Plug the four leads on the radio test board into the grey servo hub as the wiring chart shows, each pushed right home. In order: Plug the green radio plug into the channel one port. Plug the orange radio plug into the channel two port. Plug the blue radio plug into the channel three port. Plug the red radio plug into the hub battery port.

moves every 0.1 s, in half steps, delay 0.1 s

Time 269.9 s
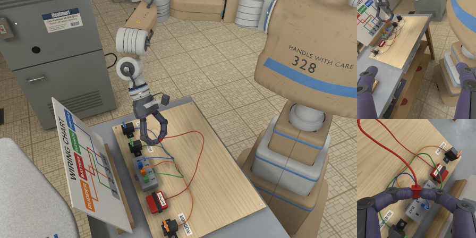C547 R480666384532580450450469419009t500486630i500512630e480598469 L617623358428558539562526574126t500575646i500426647e716610337

R452516509486522471500
R456522505487522472500i500487492
R461528504487522472500t500509494i500485490
R466532501487522472500t500511493i500482488
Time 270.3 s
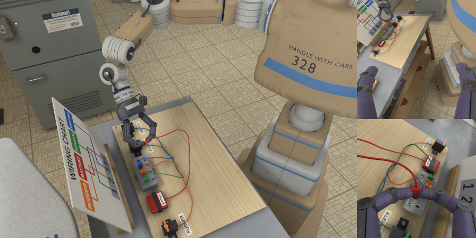C547 R469671385539567437431475432009t500487630i500512630e479604472 L617623358428558539562526574126t500575646i500426647e716610337

R473534498487522472500t500512492i500480486
R481532494486522471500t500514491i500478484
R488528494484522472500t500515490i500476482
R494522495485522474500
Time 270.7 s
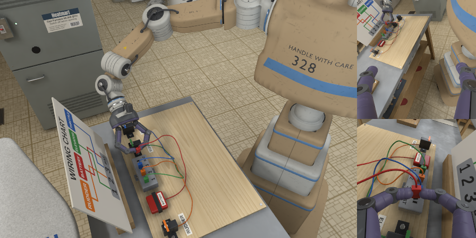C547 R463678384541551424417486446008t500487629i500512630e480614470 L617623358428558539562526574126t500575646i500426647e716610337

R498516497488522474500
R499512498490518477500
R500506500491512484500
R503502500494508492500t500514491i500478484
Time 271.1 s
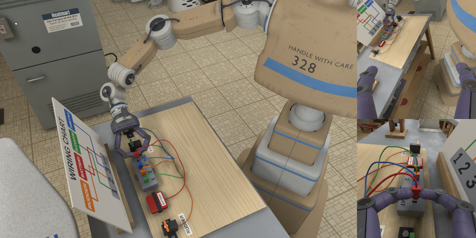C547 R462682383538537415409498458008t500487629i500512630e482624472 L617623358428558539562526574126t500575646i500426647e716610337

R503498500t500510494i500483489
Rt500507497i500488493
hold
hold
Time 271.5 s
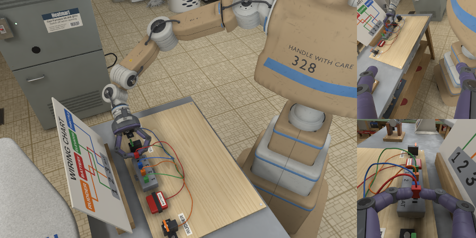C547 R462682383537535414408500461009t500486630i500512630e483627473 L617623358428558539562526574126t500575646i500426647e716610337

Rt500507496
R503496500
R504496499
hold
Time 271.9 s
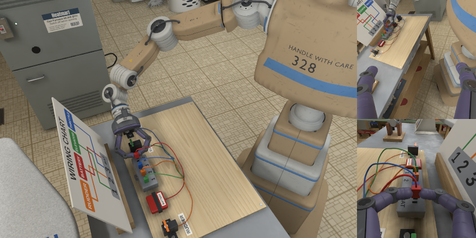C547 R462682382537535414408500461009t500486630i500511630e483627473 L617623358428558539562526574126t500575646i500426647e716610337

hold
hold
R501500502
R502506503496498498500
R504508502
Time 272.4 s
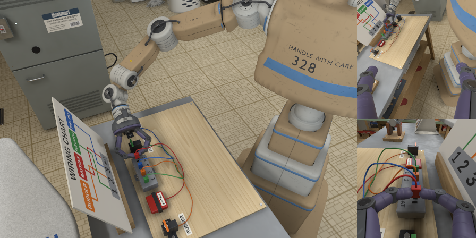C547 R462682382537534414408500461009t500486630i500511630e483627473 L617623358428558539562526574126t500575646i500426647e716610337

R503508500
R501510502
R504510502
R504510502
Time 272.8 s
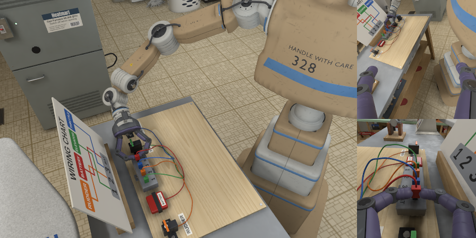C547 R462685383538533413408500460009t500486630i500512630e484629471 L617623358428558539562526574126t500575646i500426647e716610337

R503510500t500509495i500486492
R503508500t500510494i500484490
R503506500t500512493i500482488
R503506500t500513492i500479487
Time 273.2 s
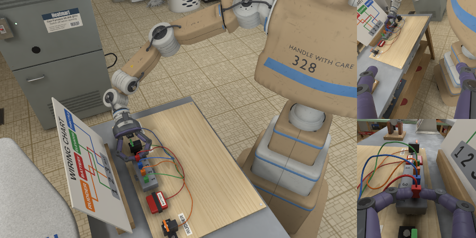C547 R462686383538533413408500460009t500487629i500512630e484630470 L617623358428558539562526574126t500575646i500426647e716610337

R503508500t500515491i500477485
Rt500516489i500475482
R503502500
R503504500
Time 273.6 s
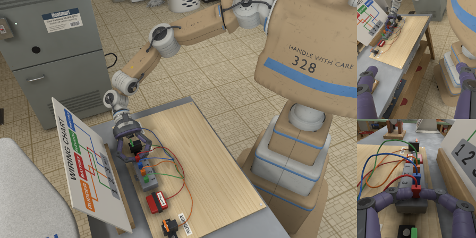C547 R462687383538533413408500460009t500487629i500512630e484631469 L617623358428558539562526574126t500575646i500426647e716610337

R503506500
hold
R503508500
hold
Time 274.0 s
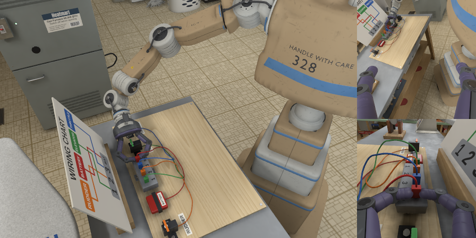C547 R462687382538533413408499460009t500487629i500512630e485631469 L617623358428558539562526574126t500575646i500426647e716610337

hold
hold
hold
R503510500
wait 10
R503508500
hold
hold
R503504500
R503498500
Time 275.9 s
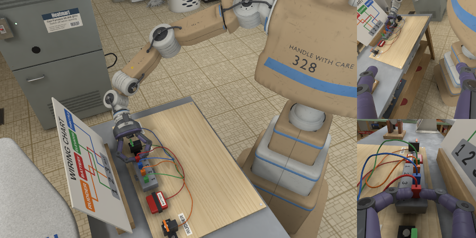C547 R463687382538533413408499460009t500487629i500512630e485631469 L617623358428558539562526574126t500575646i500426647e716610337

R503496500
R503494500
hold
R503494500t500515490i500477484
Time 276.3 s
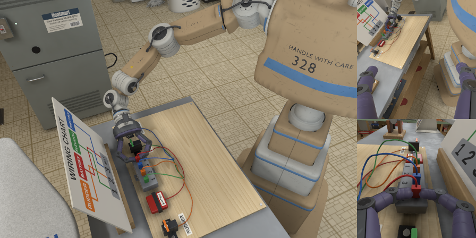C547 R462687382538533414408500460009t500487629i500512630e484631470 L617623358428558539562526574126t500575646i500426647e716610337

R503496500t500513493i500480488
R503500500t500512493i500481488
Rt500510494i500483490
Rt500511494
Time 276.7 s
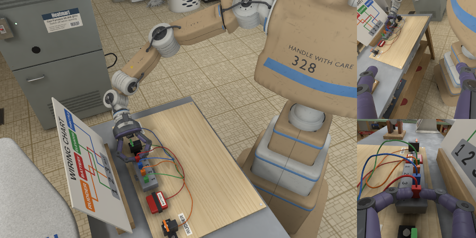C547 R462687383538533413408500460009t500487629i500512630e484631469 L617623358428558539562526574126t500575646i500426647e716610337

Rt500513492i500480487
Rt500514491i500478485
R503502500t500517489i500475482
hold
R503504500
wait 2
R501498502
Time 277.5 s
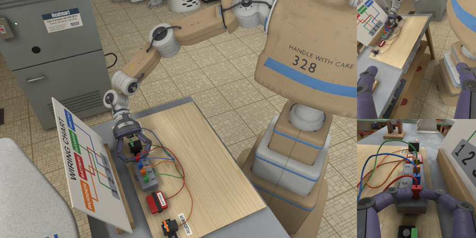C547 R463687382538533413408500460008t500487629i500512630e485631469 L617623358428558539562526574126t500575646i500426647e716610337

hold
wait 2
R501496502
hold
hold
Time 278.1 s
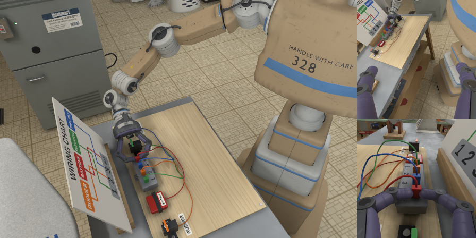C547 R462687383538533413408500460008t500487630i500512630e484631469 L617623358428558539562526574126t500575646i500426647e716610337

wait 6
R503500500t500512492i500481487
R503504500t500502498i500495496
Rt500494501i500506500
Rt500492502i500509501
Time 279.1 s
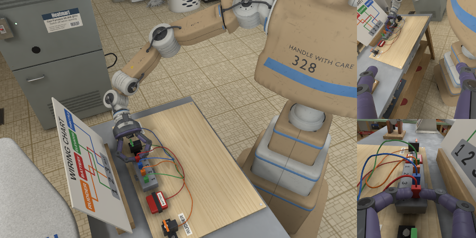C547 R462687382538533413408500460009t500486629i500512630e485631469 L617623358428558539562526574126t500575646i500426647e716610337

Rt500493501i500510501
Rt500497500i500505501
Ri500501500
R502496503
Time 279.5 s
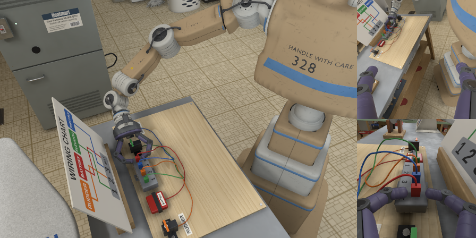C547 R462688382538533413408500460026t500479630i500521631e485631469 L617623358428558539562526574126t500575646i500426647e716610337

R498492511t500501500
R494486522
R490470537
R490452550
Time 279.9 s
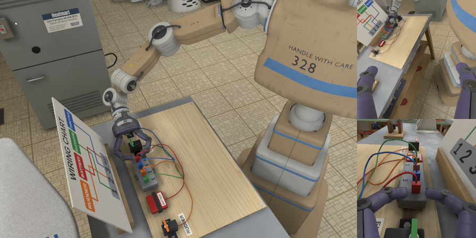C547 R461686386538533413408500460024t500479630i500520631e484630471 L617623358428558539562526574126t500575646i500426647e716610337

R493436550
R498424544
R504418535
R508420527
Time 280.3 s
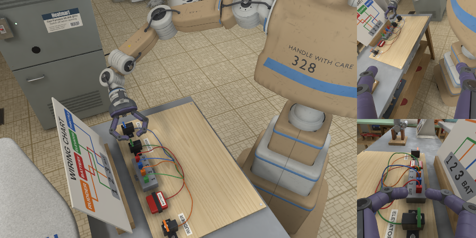C547 R459672396537533413408500461024t500480630i500520631e483621483 L617623358428558539562526574126t500575646i500426647e716610337

R510430520
R510442513
R507458510
R505474506
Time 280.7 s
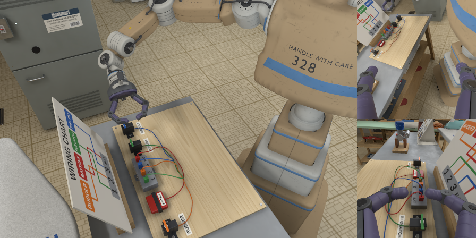C547 R461658399537533413408500461024t500480630i500520631e484613492 L617623358428558539562526574126t500575646i500426647e716610337

R505486504
hold
hold
hold
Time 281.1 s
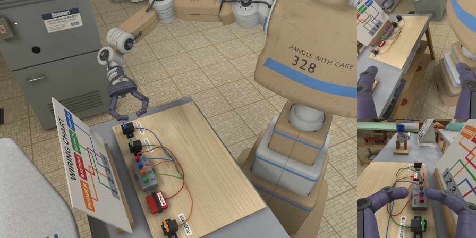C547 R461656400538533413408500460024t500480630i500520631e484611494 L617623358428558539562526574126t500575646i500426647e716610337

hold
hold
hold
hold
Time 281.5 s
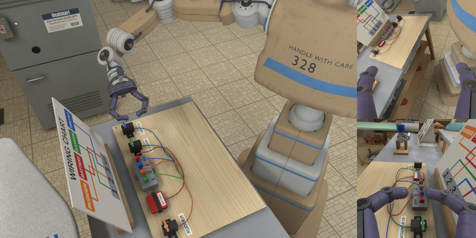C547 R461656400538533413408500460024t500480630i500520631e484611494 L617623358428558539562526574126t500575646i500426647e716610337

hold
hold
hold
hold
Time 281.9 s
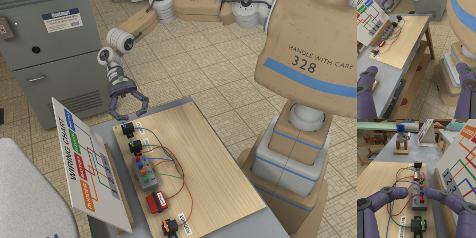C547 R461656400538533413408500460024t500480630i500520631e484611494 L617623358428558539562526574126t500575646i500426647e716610337

done
